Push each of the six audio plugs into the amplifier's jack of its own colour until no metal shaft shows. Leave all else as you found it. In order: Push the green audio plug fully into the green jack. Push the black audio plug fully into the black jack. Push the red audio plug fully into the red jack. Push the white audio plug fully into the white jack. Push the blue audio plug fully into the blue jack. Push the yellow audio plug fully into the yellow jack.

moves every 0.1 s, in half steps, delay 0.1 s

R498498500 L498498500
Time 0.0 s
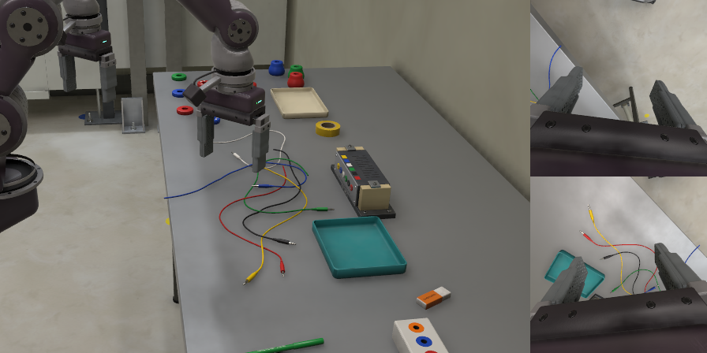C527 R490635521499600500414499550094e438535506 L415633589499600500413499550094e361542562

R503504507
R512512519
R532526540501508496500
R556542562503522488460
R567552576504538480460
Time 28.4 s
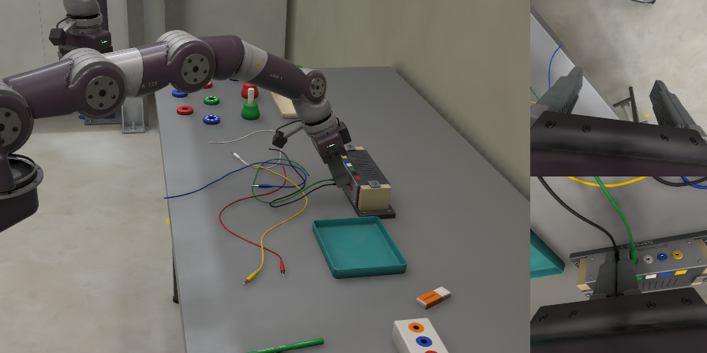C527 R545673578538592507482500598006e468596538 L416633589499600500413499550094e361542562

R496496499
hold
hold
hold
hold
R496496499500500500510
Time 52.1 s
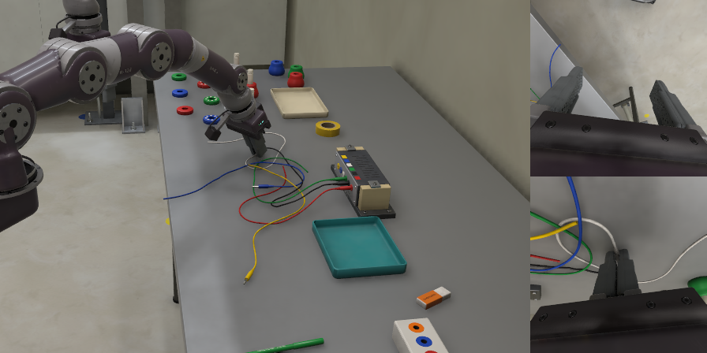C527 R502680629530589534424500565006e448599559 L416633589499600500413499550094e361542562

R509424486500510500500
R516402473500520502500
R537414445497532503500
R557446420497540503500
R570478405498544502500
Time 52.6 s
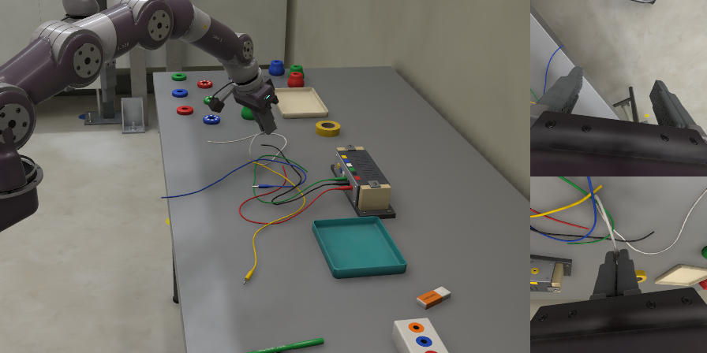C527 R511662619535590527440499580006e450582554 L415633589499600500413499550094e361542562

R576498398498546500500
R576508396498548500500
R576510398498544498500
R574522406501536496500
R569534419501528494500
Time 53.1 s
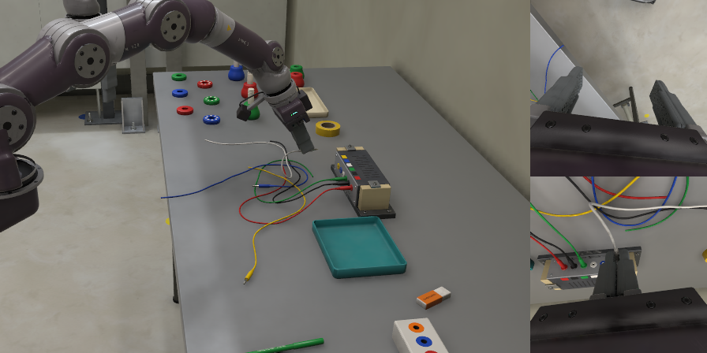C527 R531665592543590511475500597006e459583545 L415633589499600500413499550094e361541562

R546540451501516496500
R522534482
R509520496
hold
hold
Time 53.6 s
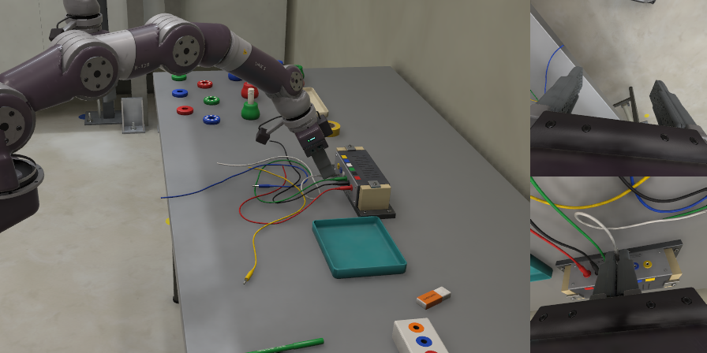C527 R539673586545589508482500598006e463591543 L415633589499600500413499550094e361541562

hold
R498498500
R502498502
R503498503
R506496501
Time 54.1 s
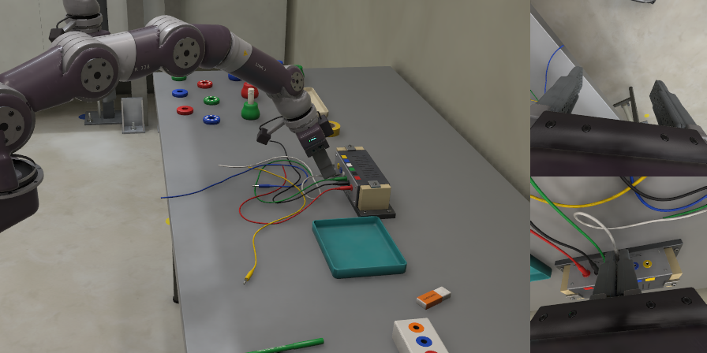C527 R539673587545589509482499598006e463592543 L415633589499600500413499550094e361541562

R508498500
R510496500
R508496500502500492500
R510496500501500484500
R510494500501500484500
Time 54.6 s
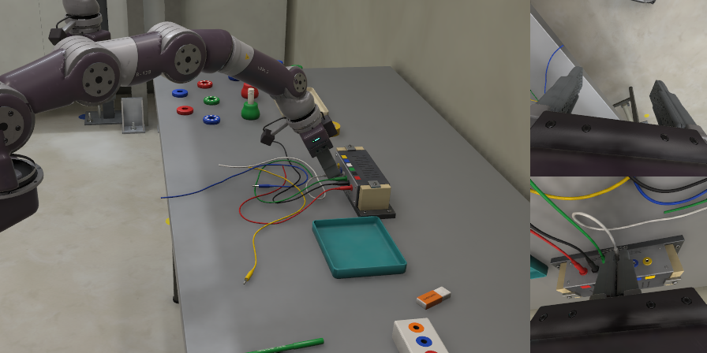C527 R542673587550586509482500598006e464594543 L415633589499600500413499550094e361542562

R508494502
R510494502
R510494500
R512494501
R514496501
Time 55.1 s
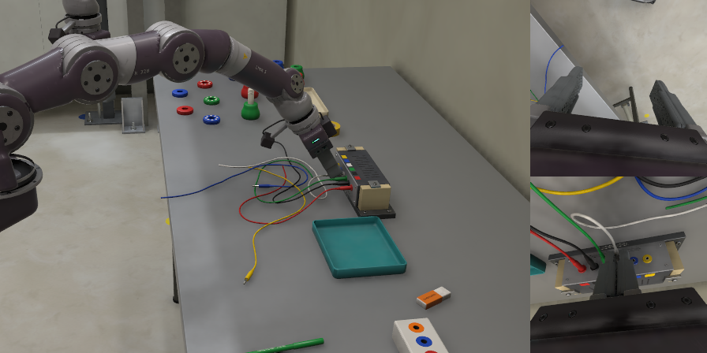C527 R543673587550586509482500598006e464594543 L415633589499600500413499550094e361542562

R516496501
R512496501503500497500
R514496501
R516496501
R518496502501500494500
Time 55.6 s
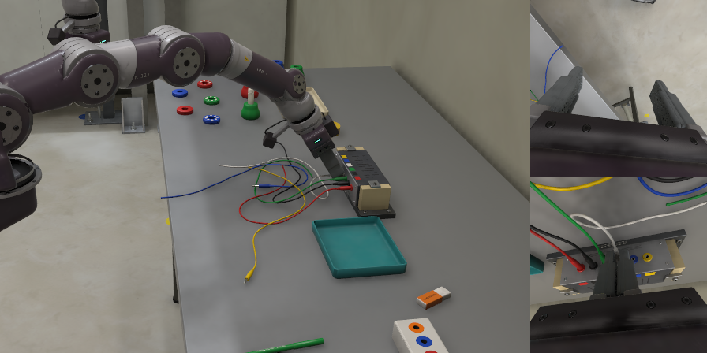C527 R544673587550586509482500598006e464597543 L415633589499600500413500550094e361542562

R522496503
R524494503
R502502498500500500500
hold
hold
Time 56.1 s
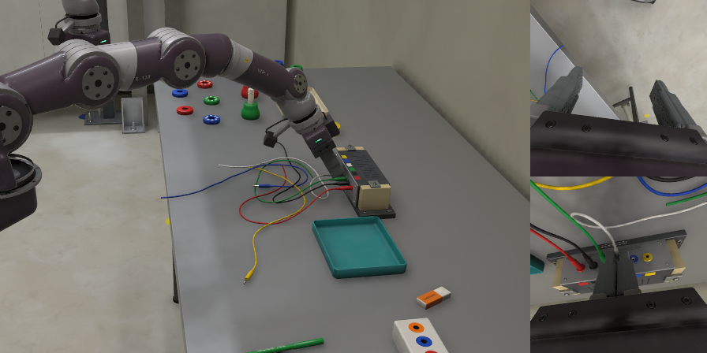C527 R544673587550586509482500598006e464596543 L416633589499600500413499550094e361542563

hold
R502500498
hold
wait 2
R504500499
hold
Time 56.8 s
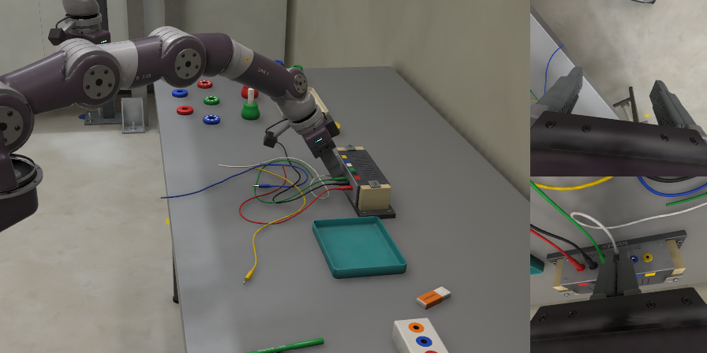C527 R544673587550586509482500598006e464597543 L415633589499600500413499550094e361542562

hold
R498498500500500500500
hold
hold
hold
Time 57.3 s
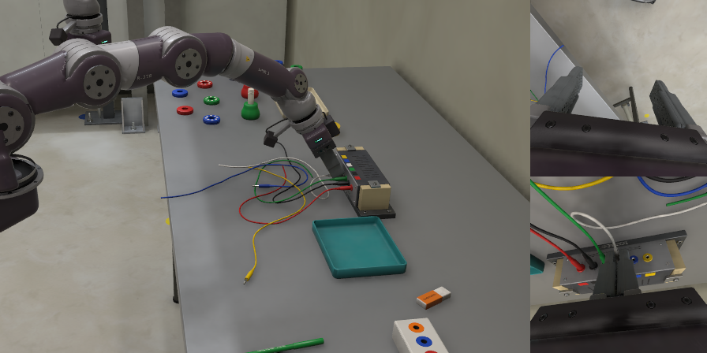C527 R544673587549587509482500598006e464596543 L415633589499600500413499550094e361542562

R496496499
hold
hold
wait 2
R496496499500500500510
R496496499500500500504
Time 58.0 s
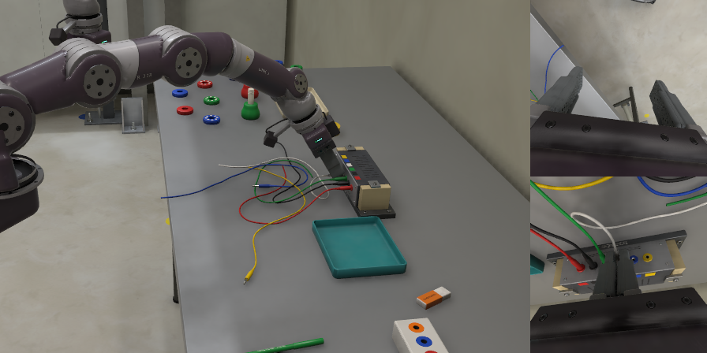C527 R544673587549587509482500598006e464596543 L415633589499600500413499550094e361541562

hold
hold
hold
hold
hold
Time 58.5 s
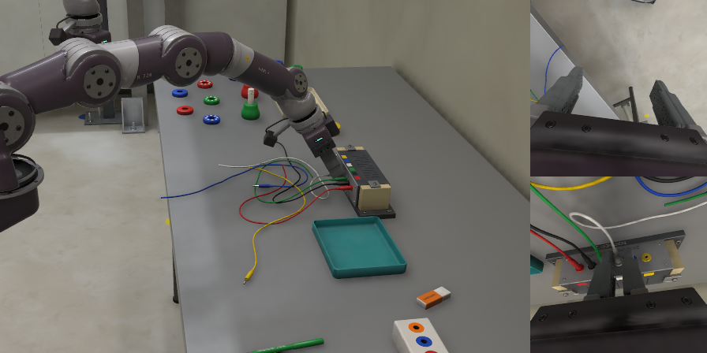C527 R544673588549587509482500598010e464596543 L415633589499600500413499550094e361541562

hold
R494490499
R490478498500498498500
R482466496490482498500
R474458498473456500500
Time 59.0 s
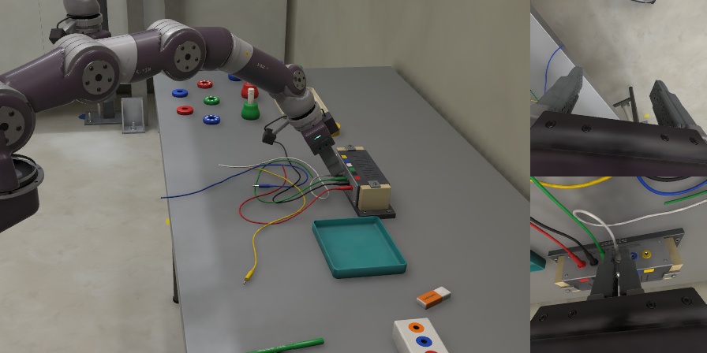C527 R542669587550586509477503597010e463590543 L416633589499600500413499550094e361541562

R465464500462436504500
R461474502458424505500
R456488503456420505500
R458496503458418505500
R460500504459418507525
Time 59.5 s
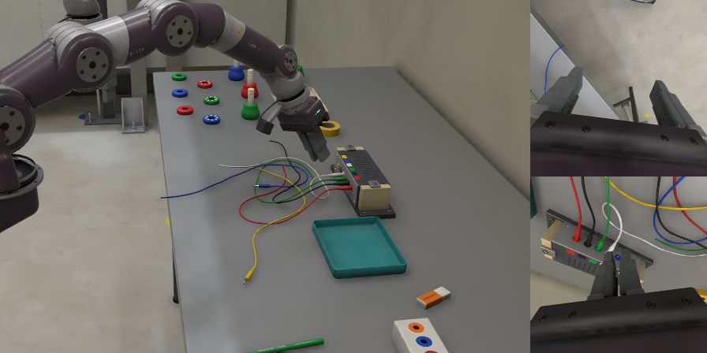C527 R532664588541591507421531553010e460582544 L415633589499600500413499550094e361542562

R460502504461418508500
R458504503464416506500
R461504502468414507500
R461502502470414508500
R460502504470414508500
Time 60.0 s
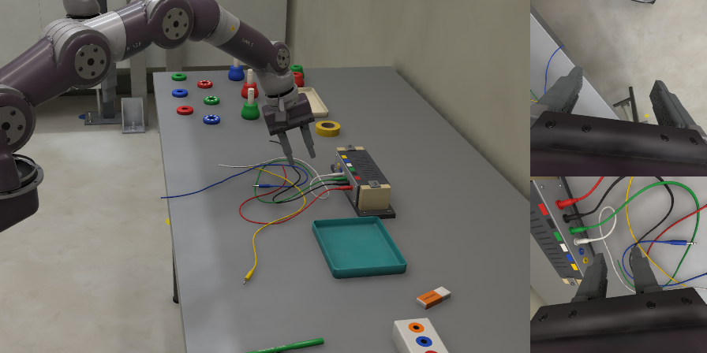C527 R521665589529596505411528463035e458580545 L415633589499600500413499550094e361542562

R460506504472414508500
R460508504475414509500
R460512504477414509500
R460520504478412507500
R461528502480414508500
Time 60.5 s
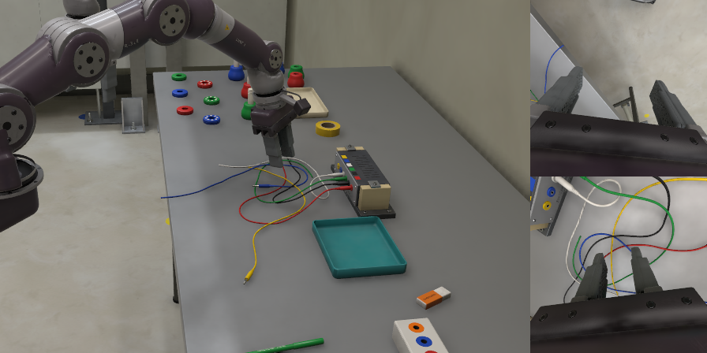C527 R512669590519598502460510409035e456580547 L415633589499600500413499550094e361542562

R465536502484418509500
R473540502488438508500
R482538500495468505500
R488528499500490502500
hold
